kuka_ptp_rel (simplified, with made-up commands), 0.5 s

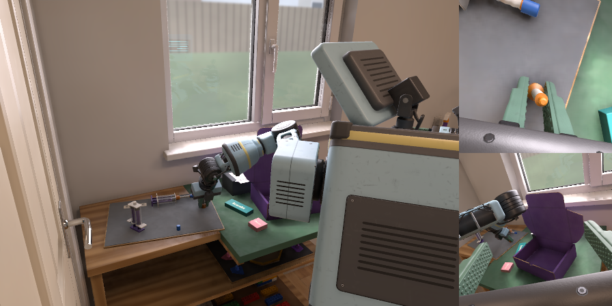R joints 69 17 -5 139 -99 78 5, 395 -65 1179, 28 96 -7, 96 -28 -4, 110. L joints 121 6 112 118 -55 -69 86, 319 624 825, 32 27 -91, 65 -76 0, 18. Torso joints 389. Base. Camera -729 179 1484, 89 28 -36, 31 -95 1

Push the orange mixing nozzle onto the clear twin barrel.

L: PTP_REL {A1 4.46, A2 6.29, A3 -8.08, A4 1.34, A5 -7.55, A6 -2.31, A7 4.31}
L: GRIP(0.5)
